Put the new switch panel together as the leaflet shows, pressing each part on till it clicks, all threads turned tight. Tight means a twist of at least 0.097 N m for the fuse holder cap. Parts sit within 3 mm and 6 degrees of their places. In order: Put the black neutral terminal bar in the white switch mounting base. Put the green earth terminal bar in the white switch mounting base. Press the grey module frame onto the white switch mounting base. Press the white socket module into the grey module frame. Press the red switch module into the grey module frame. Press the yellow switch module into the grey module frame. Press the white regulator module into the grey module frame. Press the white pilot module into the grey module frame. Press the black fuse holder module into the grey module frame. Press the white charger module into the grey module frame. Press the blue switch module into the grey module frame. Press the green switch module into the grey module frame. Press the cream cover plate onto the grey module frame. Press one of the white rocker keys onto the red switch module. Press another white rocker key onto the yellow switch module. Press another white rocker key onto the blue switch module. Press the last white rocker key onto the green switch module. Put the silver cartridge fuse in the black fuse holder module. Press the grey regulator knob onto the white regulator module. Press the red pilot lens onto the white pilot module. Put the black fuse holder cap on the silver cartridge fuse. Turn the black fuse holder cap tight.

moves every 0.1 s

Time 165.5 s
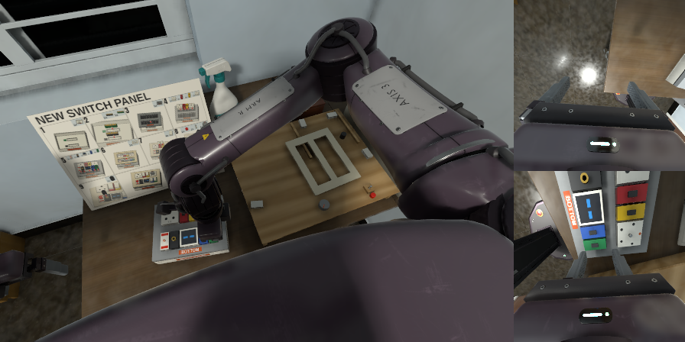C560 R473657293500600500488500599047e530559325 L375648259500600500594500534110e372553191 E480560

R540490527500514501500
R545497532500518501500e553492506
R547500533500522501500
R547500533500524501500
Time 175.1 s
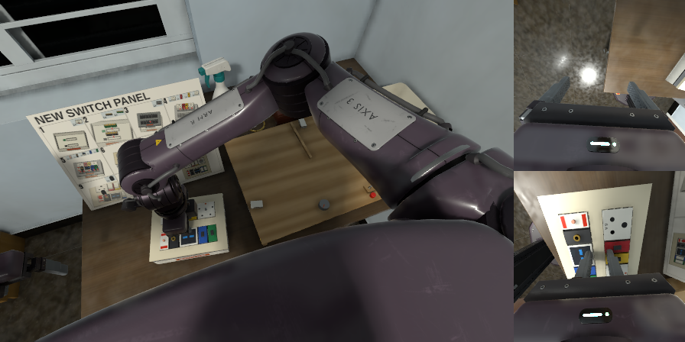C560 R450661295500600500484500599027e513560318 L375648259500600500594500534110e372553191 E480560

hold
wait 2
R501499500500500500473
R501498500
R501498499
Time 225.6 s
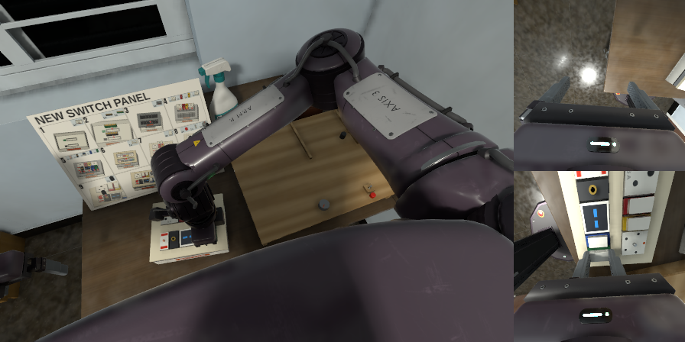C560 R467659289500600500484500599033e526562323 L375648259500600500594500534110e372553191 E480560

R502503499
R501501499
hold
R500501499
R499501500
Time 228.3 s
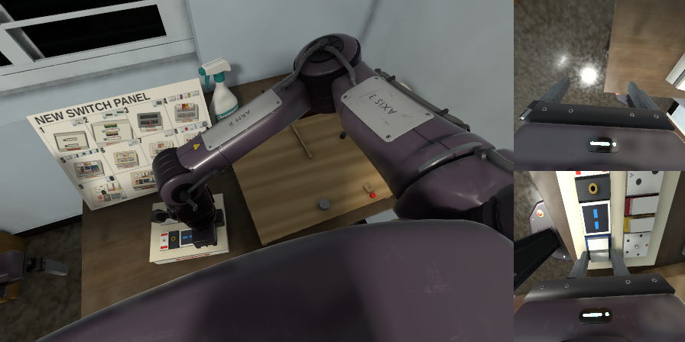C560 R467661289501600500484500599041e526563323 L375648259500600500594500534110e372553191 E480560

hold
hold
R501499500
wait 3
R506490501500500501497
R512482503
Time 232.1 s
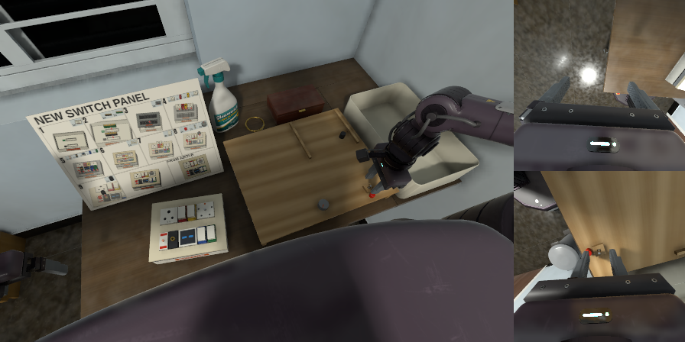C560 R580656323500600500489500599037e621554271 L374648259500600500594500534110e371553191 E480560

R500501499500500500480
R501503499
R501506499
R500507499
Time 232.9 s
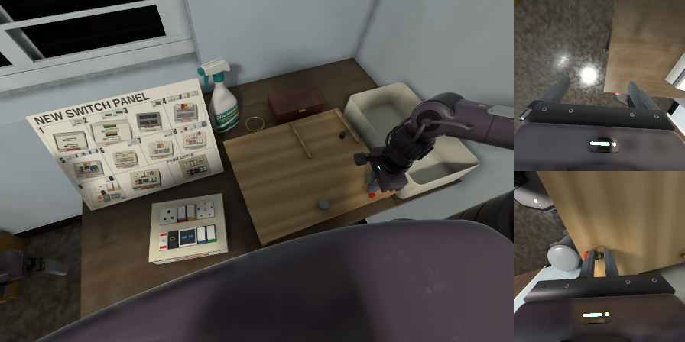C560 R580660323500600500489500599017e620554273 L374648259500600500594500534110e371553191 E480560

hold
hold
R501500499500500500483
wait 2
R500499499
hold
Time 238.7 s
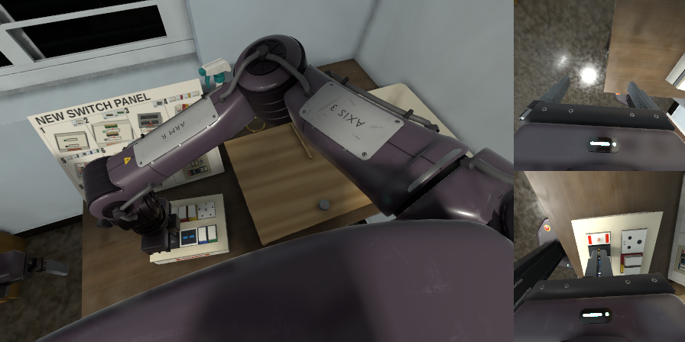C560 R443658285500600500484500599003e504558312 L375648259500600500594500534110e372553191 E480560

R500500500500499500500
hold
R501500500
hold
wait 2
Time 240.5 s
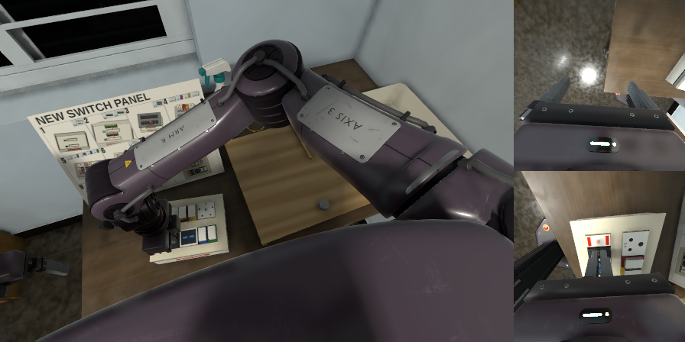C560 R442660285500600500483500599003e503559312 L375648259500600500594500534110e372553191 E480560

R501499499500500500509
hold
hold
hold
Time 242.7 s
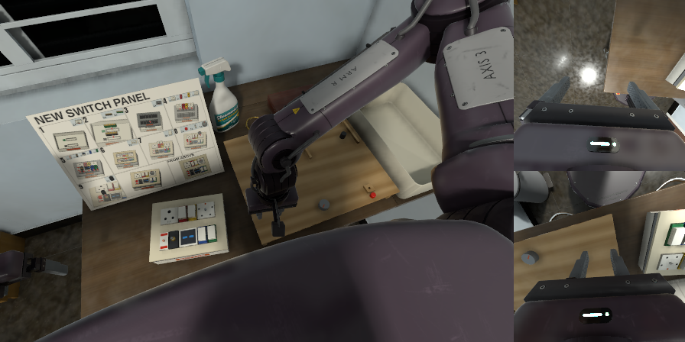C560 R508653301500600500403500475040e565544325 L375647259500600500594500534110e372553190 E480560

R550500511500460500500e570517476
R553500512501461500500e570514466
R555501512501463500500e565508458 Le499501502
R550501511500470500500e554506456 Le499499502
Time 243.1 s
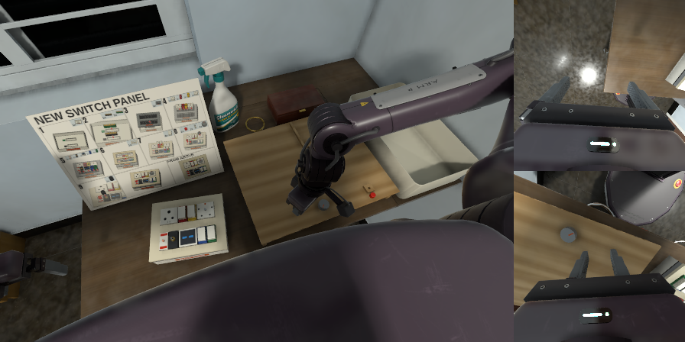C560 R531654306500600500434500425040e596550310 L374648259500600500594500534110e371553190 E480560

R542502509500478500500e540506459
R530507506500485499500e524506474
R517510504501492499500e511508486
R507507502
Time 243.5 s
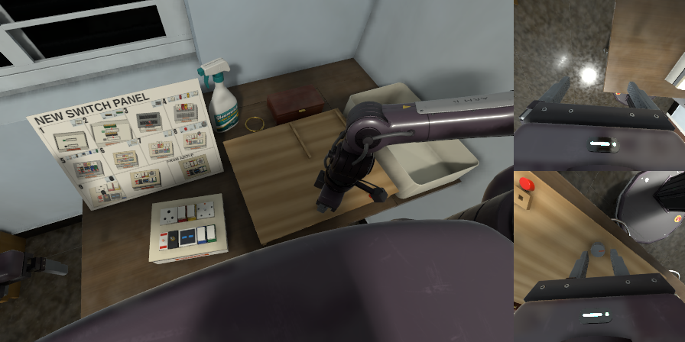C560 R544657309500600500454500411040e608554297 L374648260500600500594500534110e371553191 E480560

R502502500500499500500
hold
R501499499
hold
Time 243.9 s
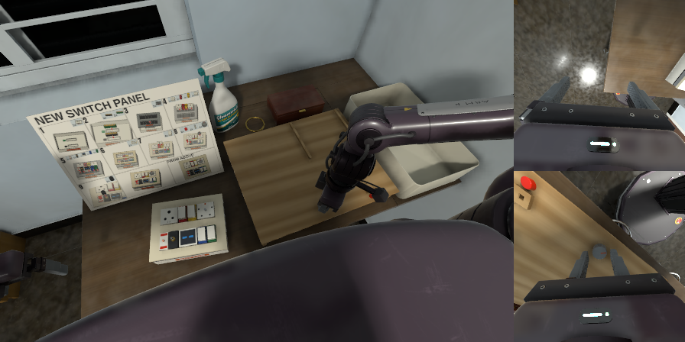C560 R545657309500600500455500411040e609554297 L374648259500600500594500534110e371553191 E480560

R500501499
R500504499500499500500
R501507499
R501509499
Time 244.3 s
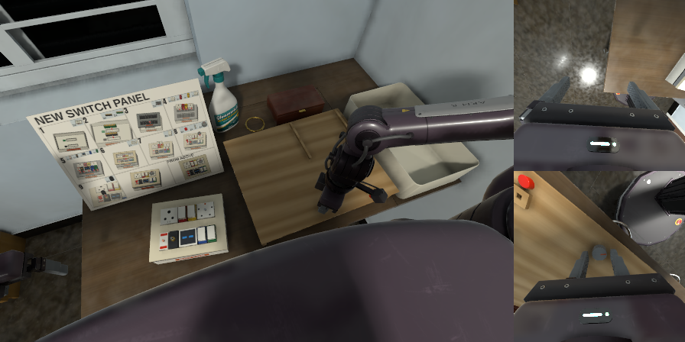C560 R545659309500600500455500410040e609554297 L374648259500600500594500534110e371553191 E480560

R500509500
R500506500
R501503499
hold
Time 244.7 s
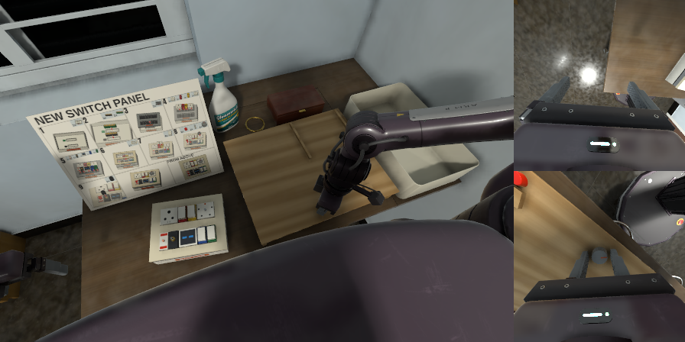C560 R544662309500600500456500410040e608555298 L374648259500600500594500534110e371553191 E480560

hold
hold
R500500499500500500460
hold
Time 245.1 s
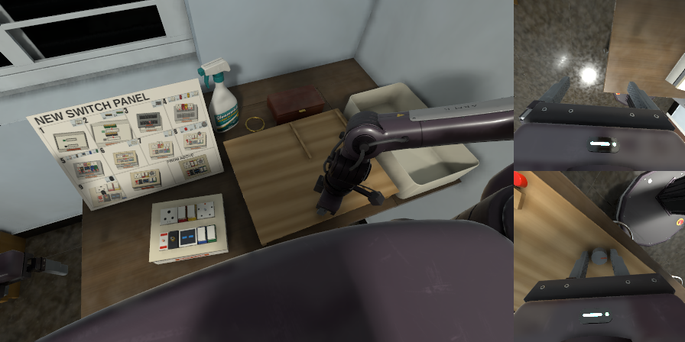C560 R544662309500600500456500410040e608555298 L374648259500600500594500534110e371553191 E480560

hold
R501499500
hold
hold
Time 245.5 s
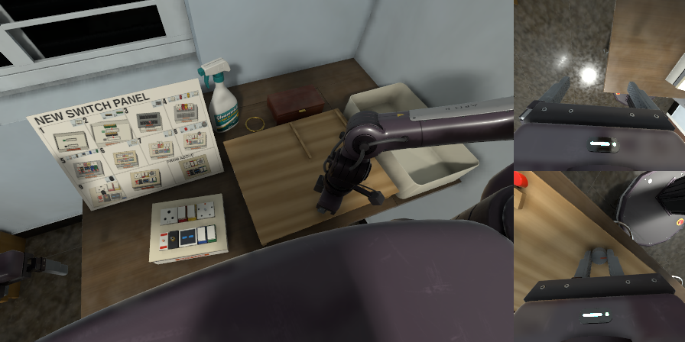C560 R545662309500600500455500410028e608555298 L374648259500600500594500534110e371553191 E480560

hold
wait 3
R498489499
R492478499500502500500
R475478498500512500500
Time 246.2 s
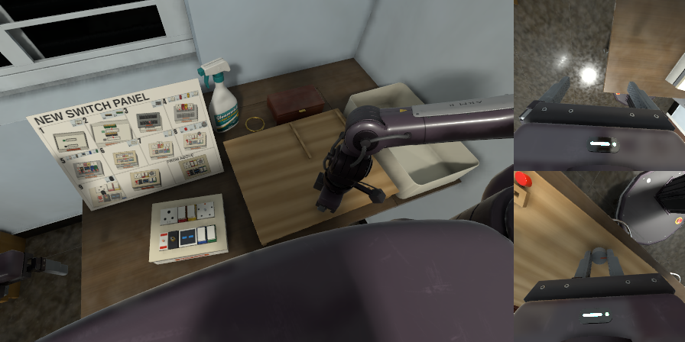C560 R543659309500600500455500411028e608554298 L374648259500600500594500534110e371553191 E480560

R460483497500525500500
R452491497500535500500e456501542
R451497497500540500500e449501540
R454499497500543500500
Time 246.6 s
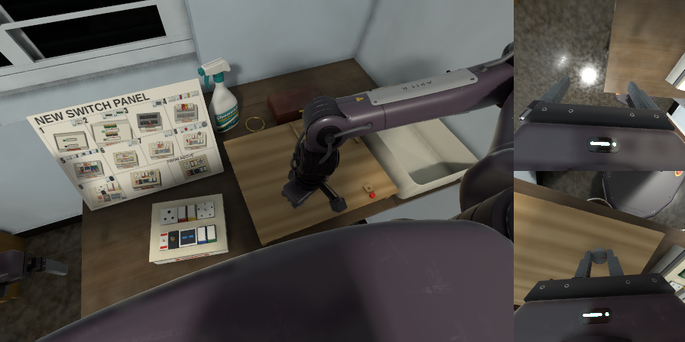C560 R523653308500600500418500443028e590554315 L374648259500600500594500534110e371553191 E480560

R458500497500544501500
R460500497500543501500
R462499497500543500500e456500517
R462499497500544500500e455497514
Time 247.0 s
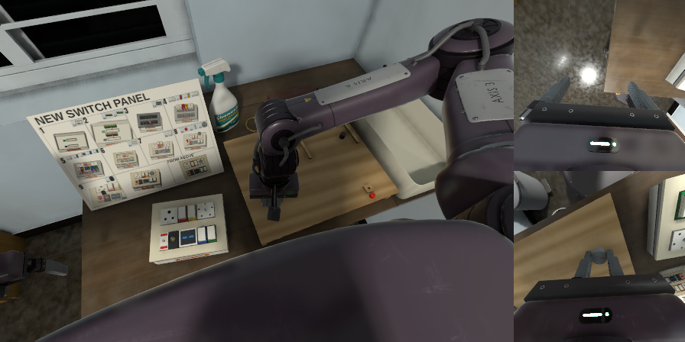C560 R504653307500600500400500506028e570557324 L374648259500600500594500534110e371553191 E480560

R461499498500544500500e457495511
R461500498500543501500e457499506
R460499498500543501500e459504503
R458499497500544500500e455501501
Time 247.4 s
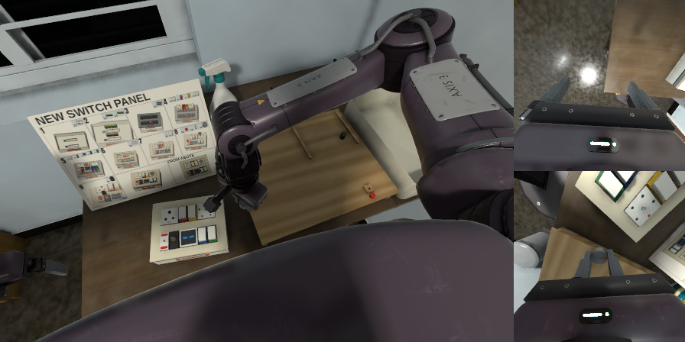C560 R487653307500600500425500566028e552557327 L375648259500600500594500534110e372553191 E480560

R456500497500543500500e453501498
R455500497501538501500e454497495
R458501497500532501500e459499493
R468503498500522500500
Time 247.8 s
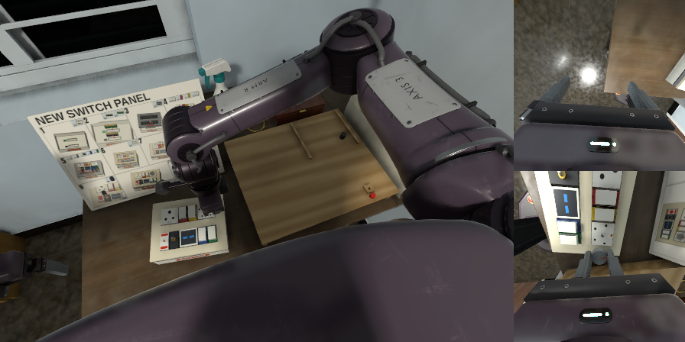C560 R469654306500600500469500595028e532556325 L375648259500600500594500534110e372553191 E480560

R481506499500513500500
R492505499
hold
hold
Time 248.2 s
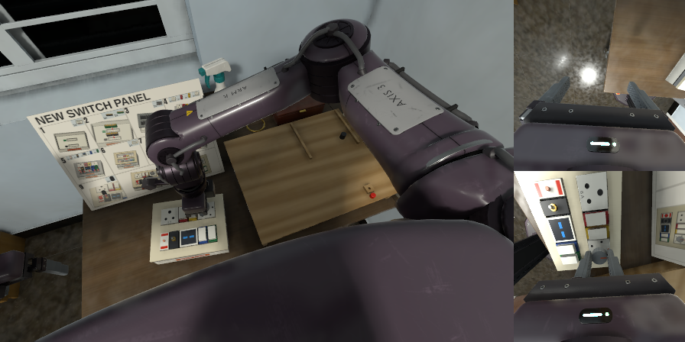C560 R461656305500600500486500599028e527559324 L375648259500600500594500534110e372553191 E480560

hold
R501501500
R501503500
R502505500
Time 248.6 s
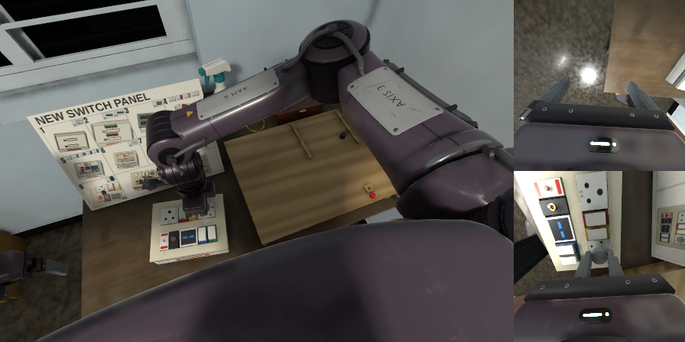C560 R461656306500600500485500599028e527559324 L375648259500600500594500534110e372553191 E480560

R502506500
R502505500
R502503499
hold
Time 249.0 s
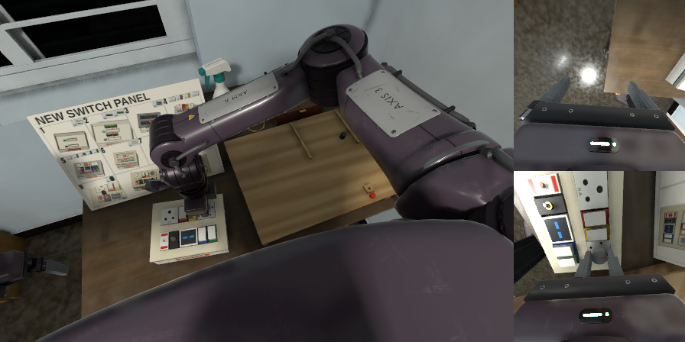C560 R461659306500600500485500599028e527560324 L375648259500600500594500534110e372553191 E480560

R500500498
hold
R500500500
R500500501
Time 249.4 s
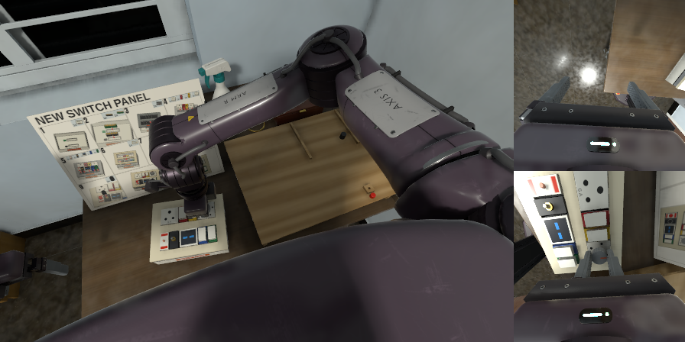C560 R461659306500600500485500599028e526561323 L375648259500600500594500534110e372553191 E480560

R501500501
R501500500
R501500499
hold
hold
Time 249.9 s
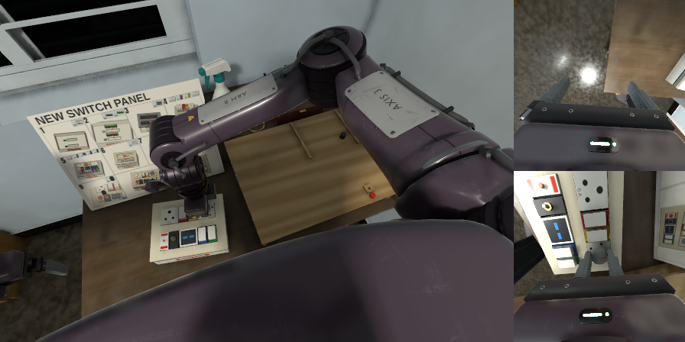C560 R461659306500600500485500599028e526561323 L375648259500600500594500534110e372553191 E480560

R501502499
R501505499
R502506499
R502506499
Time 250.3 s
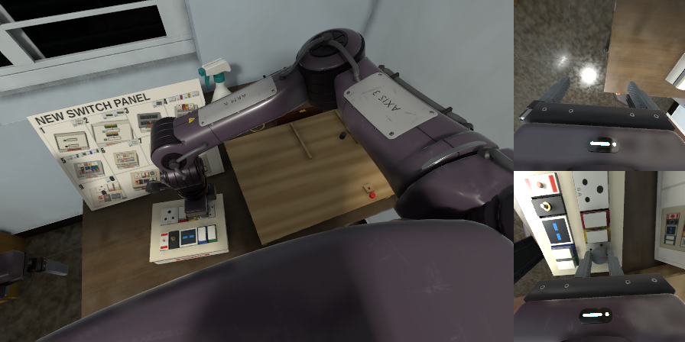C560 R461661306500600500485500599028e526562323 L375648259500600500594500534110e372553191 E480560

R502509499
R502511500
hold
hold
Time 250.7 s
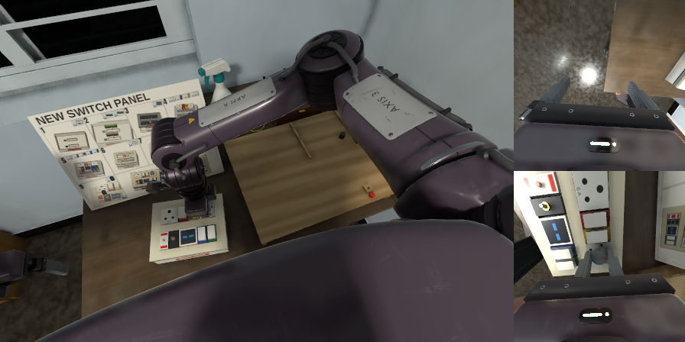C560 R461661306500600500485500599028e525562324 L374648260500600500594500534110e371553192 E480560

R502505499
R502501499
R502500499
hold
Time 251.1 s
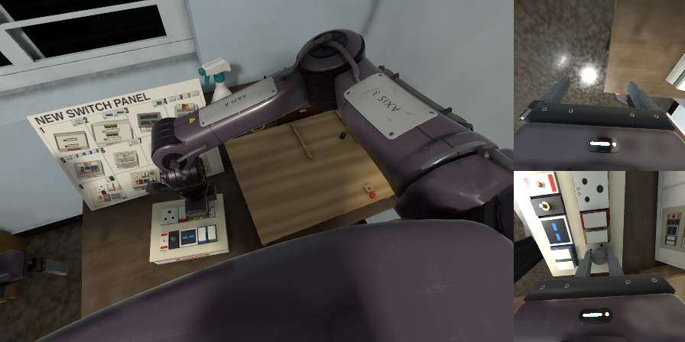C560 R461661306500600500485500599028e526562323 L375648259500600500594500534110e372553191 E480560

hold
hold
R501499499500500500510
R501499499500500500507
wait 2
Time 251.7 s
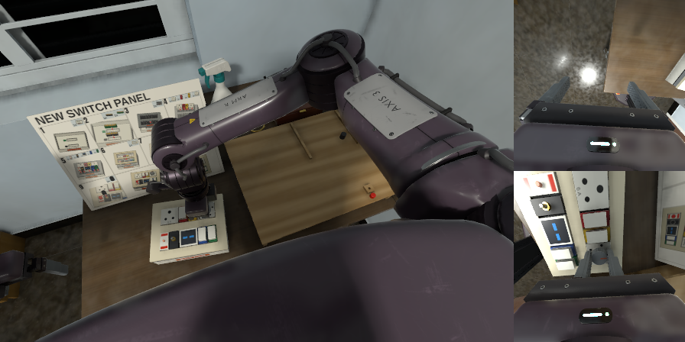C560 R461661305500600500485500599033e526562323 L375648259500600500594500534110e372553190 E480560

hold
hold
hold
hold
R507490500500501500497
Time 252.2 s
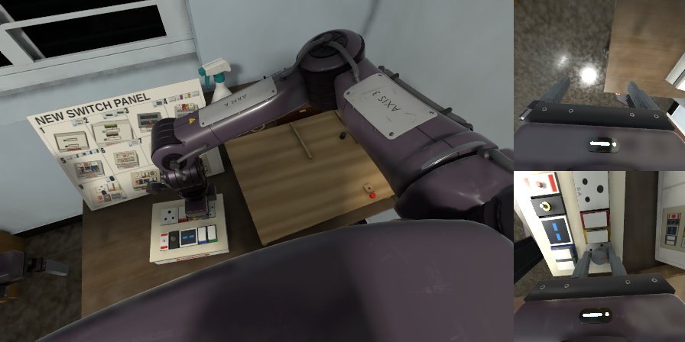C560 R462660305500600500485500599032e526562323 L375648259500600500594500534110e372553191 E480560

R514482501500502500500
R529483502500505500500
R545489504500509500500e540491509
R555495505500514501500
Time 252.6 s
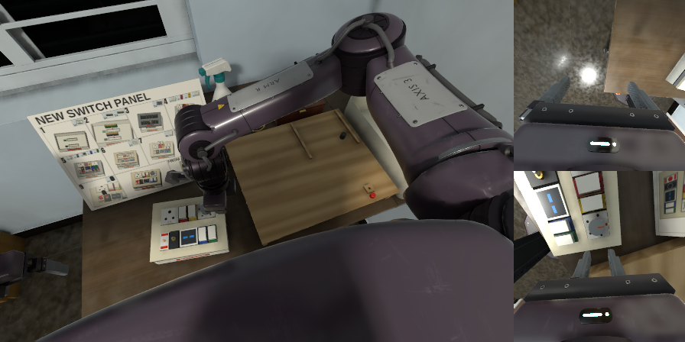C560 R476654307500600500496500600032e539558327 L375648259500600500594500534110e372553191 E480560

R560499505500517500500
R562500505500519499500
R561500505500521500500e562496492
R561500504500522500500
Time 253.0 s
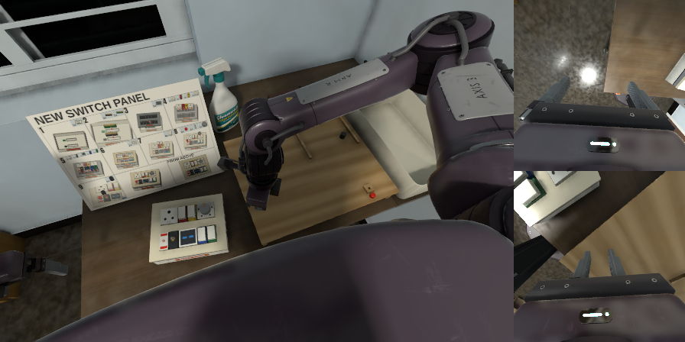C560 R503654309500600501527500596032e566556325 L375648259500600500594500534110e372552190 E480560

R562500505500523500500
R562500505499524500500
R562500505499525500500
R561500505500524499500e555494458
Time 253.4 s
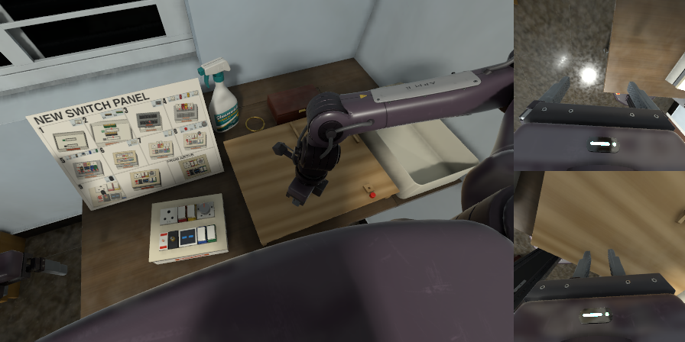C560 R526654311499600500556501583032e595555311 L374648259500600500594500534110e371553190 E480560

R561500505500523499500e549494452
R561500505500523500500e544494446
R561500505500522500500
R561500505500520500500
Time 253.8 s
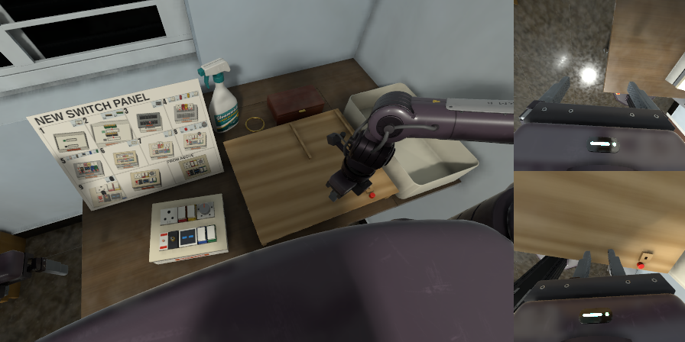C560 R556654314499600500584501555032e615553287 L374648259500600500594500534110e371553191 E480560

R560500505500518499500
R554502505500514499500
R546505504500511500500
R531509502500507500500
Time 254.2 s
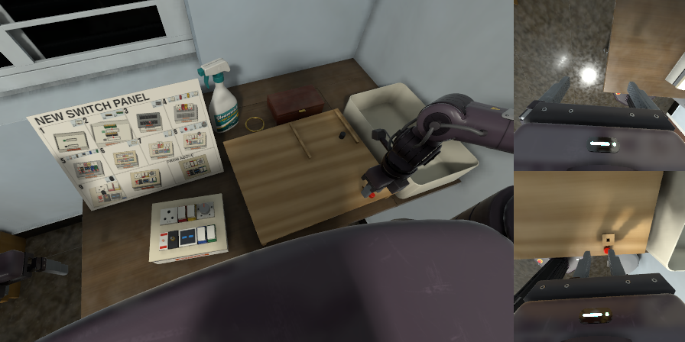C560 R579656317499600500593501537032e622552268 L374648260500600500594500534110e371553191 E480560

R516512500500503499500
R506508500
hold
R500500499
hold
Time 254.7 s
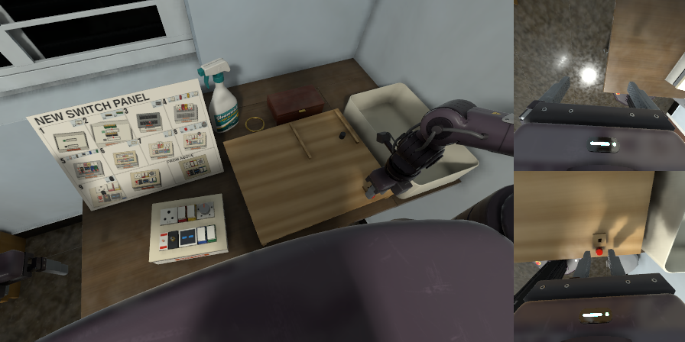C560 R581659317500600500594500535032e622552268 L374648259500600500594500534110e371553191 E480560

hold
hold
hold
R499500499
hold
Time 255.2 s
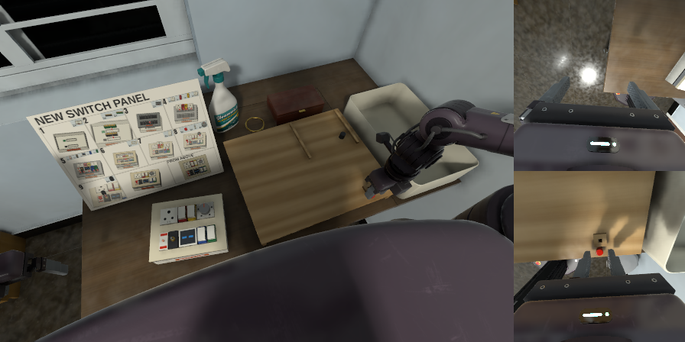C560 R581659317500600500594500535032e622552268 L374648259500600500594500534110e371553191 E480560

hold
hold
R501501499
R501503499
R501506499
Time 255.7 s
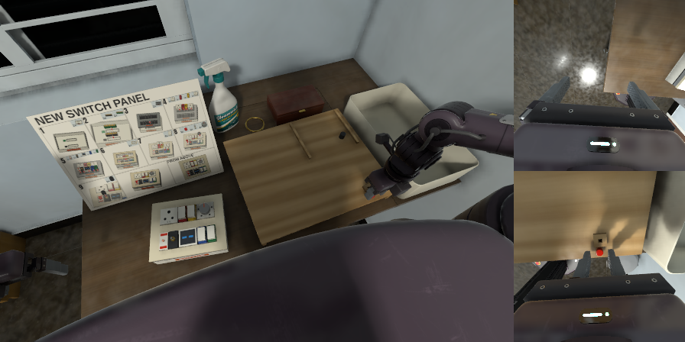C560 R581660317500600500594500535032e622552268 L374648260500600500594500534110e371553191 E480560

R500507499
R500506500
R500504500
R500502499
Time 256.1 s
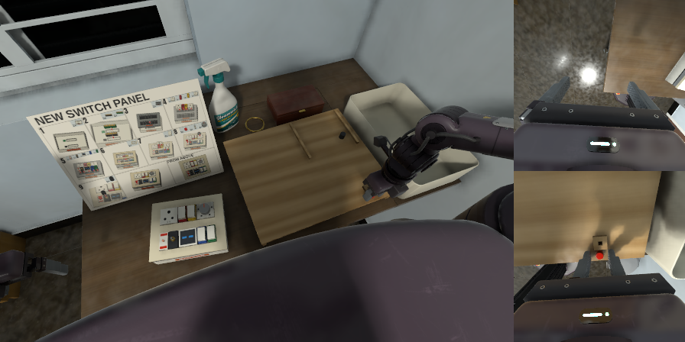C560 R581663317500600500594500535032e621552270 L374648259500600500594500534110e371553191 E480560

hold
hold
R501500499501501500468
hold
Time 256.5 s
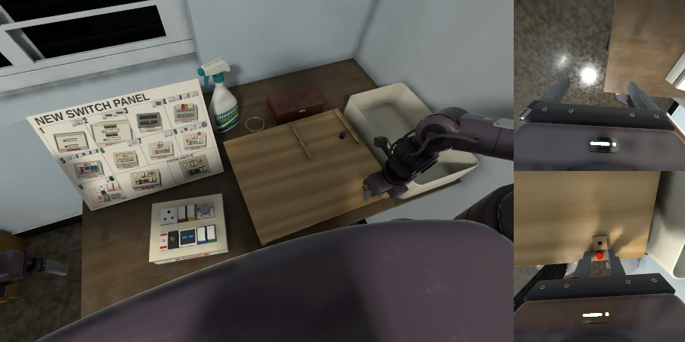C560 R581663317500600500594500535032e621552270 L374648259500600500594500534110e371553191 E480560

R500499499500500500500
hold
hold
hold
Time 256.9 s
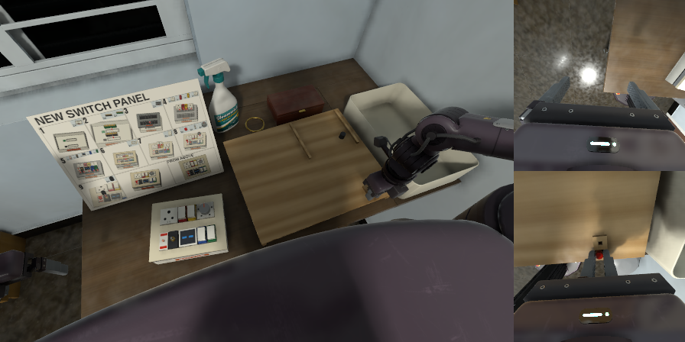C560 R581663317500600500594500535014e621552270 L374648259500600500594500534110e371553191 E480560

hold
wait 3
R498489499
R492479497500499500500e502503491
R477478494500497500500
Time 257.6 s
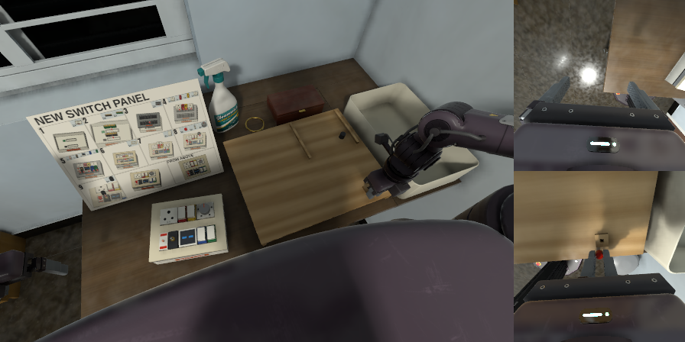C560 R579658316500600500593500536014e622552267 L374648259500600500594500534110e371553191 E480560

R461483490500494500500
R448491488500490500500
R442497487500487500500
R440499487499485500500
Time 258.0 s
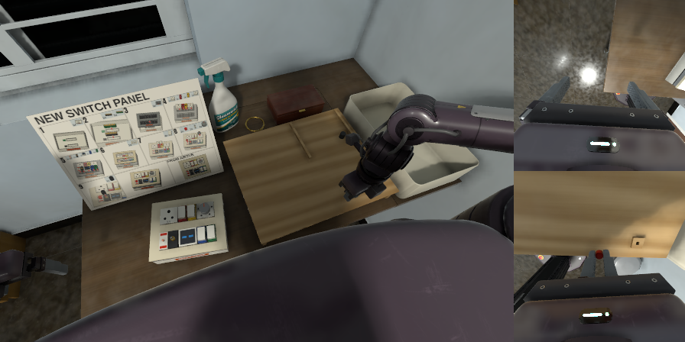C560 R558653312500600501587499548014e618553281 L374648260500600500594500534110e371553191 E480560

R441499486499484501500e466502560
R441499485500483501500
R441499486501482500500
R440500485500481500500
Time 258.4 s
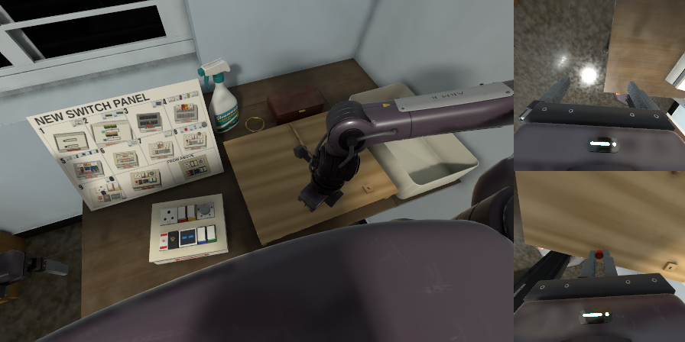C560 R532654306501600500572499569014e599555308 L374648259500600500594500534110e371553191 E480560

R441500486500480501500e433506544
R441499486500480501500e431504536
R441499485500480500500e428505528
R441499485500479500500e425497520
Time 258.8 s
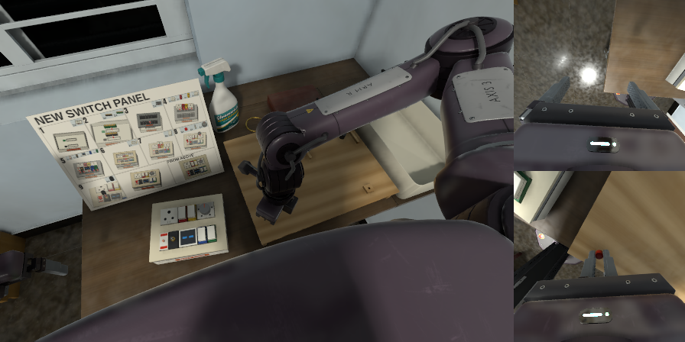C560 R505653300501600500547499588014e568558325 L374648259500600500594500534110e371553190 E480560

R441499486500480501500e428492511
R442499486500480501500e433497502
R442500486500481500500e437502496
R442500486500482500500e441502491
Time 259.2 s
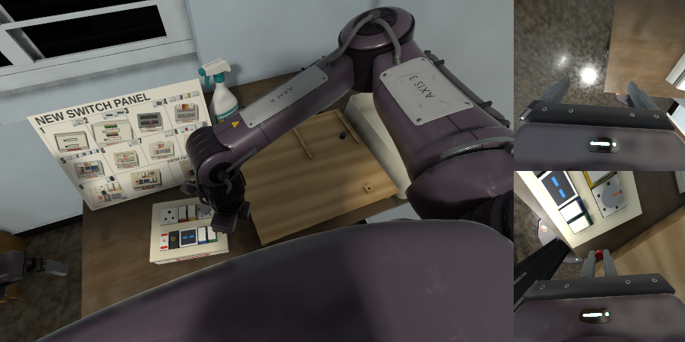C560 R479654294501600500519499598014e537557327 L375648259500600500594500534110e372553191 E480560

R442499486500483501500e443501485
R441499486500484501500e444500480
R442499486500486501500e448502476
R449499487500489501500e455501475
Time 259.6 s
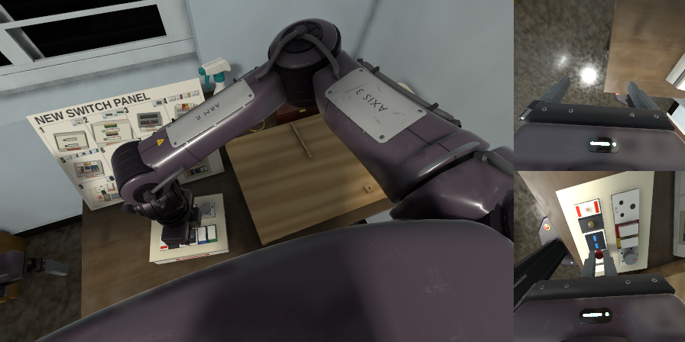C560 R452654288501600500494500600014e513557318 L375648259500600500594500534110e372553191 E480560

R457500489500491501500
R469504493500494501500
R481507496500497501500
R492505498
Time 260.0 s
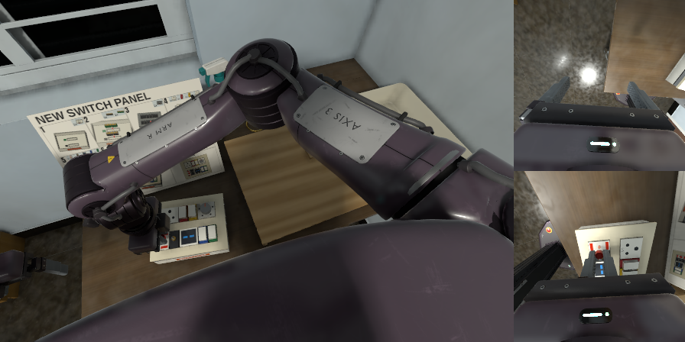C560 R437655285500600500484500599014e501558310 L375648259500600500594500534110e372553191 E480560

hold
hold
hold
hold
hold
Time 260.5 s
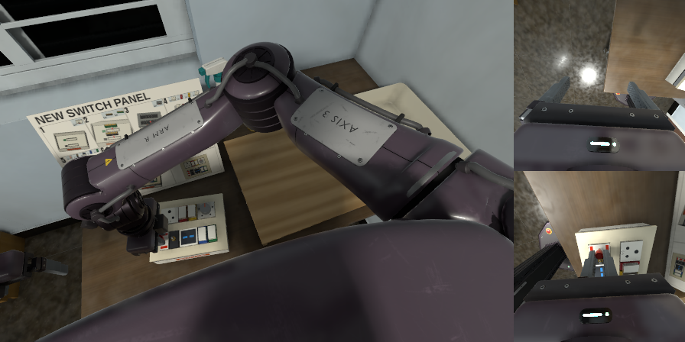C560 R437656284500600500484500599014e500558309 L375648259500600500594500534110e372553191 E480560

R502499500
hold
R502499500
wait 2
R501501499
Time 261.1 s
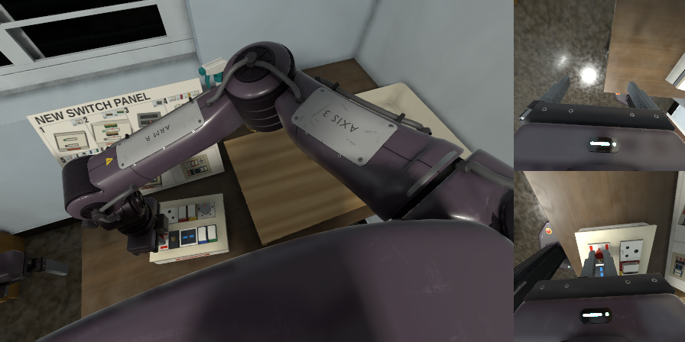C560 R437656285500600500484500599014e500558309 L375648259500600500594500534110e372553191 E480560

R501503499
R501506499
R501508499
R502507499
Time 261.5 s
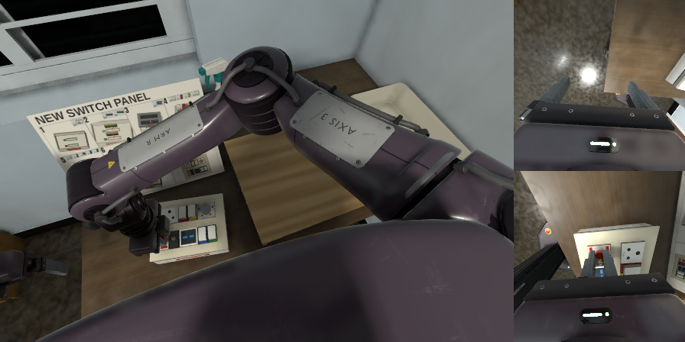C560 R437658284500600500484500599014e500560309 L375648259500600500594500534110e372553191 E480560

R503503500
R502501500
R501500498
R500500499
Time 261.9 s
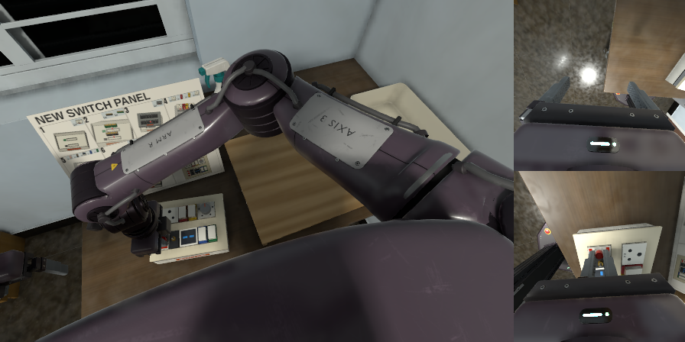C560 R437660284500600500484500599014e500560309 L375648259500600500594500534110e372553191 E480560

R499500500
R500500501
R501500501
R502500500
